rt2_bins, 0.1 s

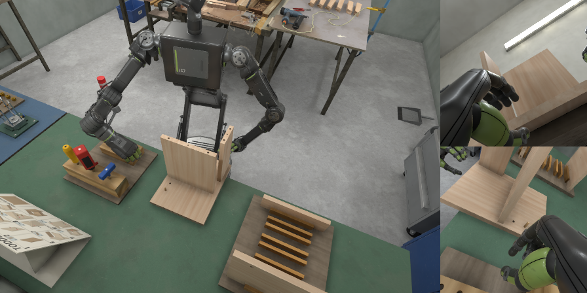R 516 -143 924, -18 6 -98, 28 96 0, 7, tips 15 31 125, 16 63 125, 6 44 74, -10 40 66, -22 39 59. L 341 203 806, 93 -37 -1, 0 2 -100, 42, tips 15 -18 124, 21 -75 125, 4 -75 125, -13 -76 121, -28 -78 110. Base. Camera 1086 289 1778, -63 -8 -77, -19 98 6

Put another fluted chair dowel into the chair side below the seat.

0 119 112 133 127 128 130 235 128 128 128 128 128 128 128 128 128 128 128 128 128 128 128 128 128 128 128 128 128 145 128 128 128 128 128 128 128 128 128 128 128 128 128 128 128 128 128 128
